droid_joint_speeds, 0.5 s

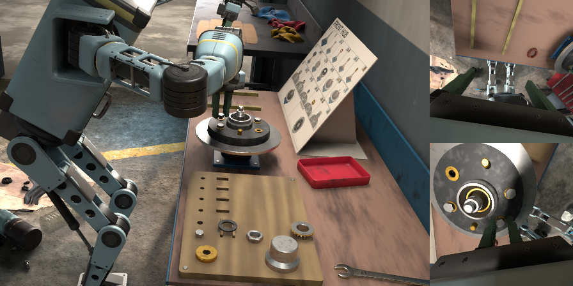R joints 115 46 -80 124 -89 97 -41, 415 -182 106, 0 0 -100, -88 -48 0, 24. L joints 133 56 -87 110 -57 95 -121, 419 226 208, -24 -27 -93, 5 -96 27, 110. Torso joints 379. Base. Camera 346 -1474 654, 4 89 -45, 100 -1 7

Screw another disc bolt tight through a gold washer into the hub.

[-0.02, 0.00, 0.02, 0.00, -0.02, 0.02, -2.02, 0.79, 0.00, 0.00, 0.00, 0.00, 0.00, 0.00, 0.00, 0.00, 0.001, 0.000, 0.000, 0.000]
